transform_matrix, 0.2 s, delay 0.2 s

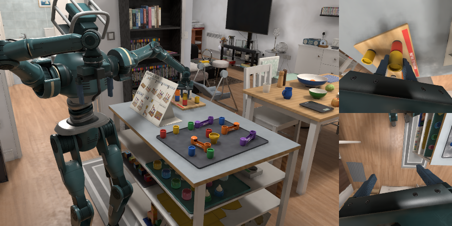R 443 -187 431, 0 0 -100, 0 100 0, 110. L 3 811 95, -23 26 -94, -77 -63 1, 35. Base. Camera 1341 -721 779, -65 66 -38, 71 70 1
right matrix: -1.000 0.001 0.000 0.443 0.001 1.000 0.000 -0.187 0.000 0.000 -1.000 0.431; gripper: 0.110
left matrix: 0.591 -0.773 -0.228 0.003 -0.728 -0.634 0.261 0.811 -0.347 0.012 -0.938 0.095; gripper: 0.035
base: 0.000 0.000 0.000

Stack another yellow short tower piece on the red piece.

left matrix: 0.591 -0.774 -0.228 0.004 -0.728 -0.633 0.262 0.810 -0.347 0.011 -0.938 0.090; gripper: 0.024
